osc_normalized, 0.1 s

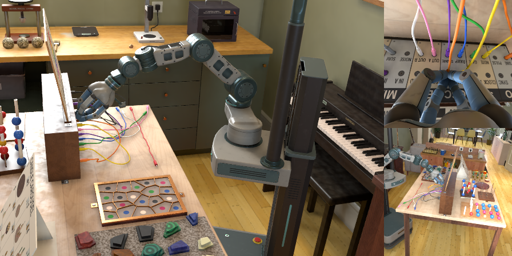R 679 177 142, 60 38 -70, 4 86 50, 2, tips 0 -12 159, 11 0 160, 0 9 159, -8 0 159. Base. Camera 37 1670 925, 12 -88 -45, -98 -17 7

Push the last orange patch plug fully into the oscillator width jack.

[0.009, 0.001, -0.003, -0.020, 0.027, -0.001, 1.00, 0.000, 0.000, 0.000, 0.000, 0.000, 0.000, 0.000, 0.000, 0.000, 0.000, 0.000, 0.000, 0.000, 0.000, 0.000]
